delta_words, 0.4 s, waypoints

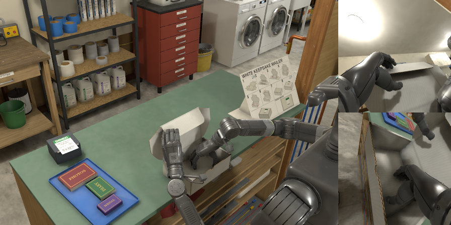R 173 989 1089, 7 100 4, -100 7 -4, 69, tips 15 6 124, 21 91 125, 4 88 125, -13 89 122, -28 90 109. L 46 822 1068, 5 12 99, 21 97 -13, 55, tips 14 -10 125, 21 -82 126, 5 -78 125, -12 -87 122, -32 -86 110. Base. Camera 1869, 1 54 84, 100 -1 0

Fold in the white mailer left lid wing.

R right 4 down 11 tipright 2 open 1t500501500i501500501m500502500r500500500l500500500 L left 4 up 20 near 13 tipaway 18 cw 7 tipleft 21 open 2t500500500i500500500m499496501r499517498l505502499 B500500500
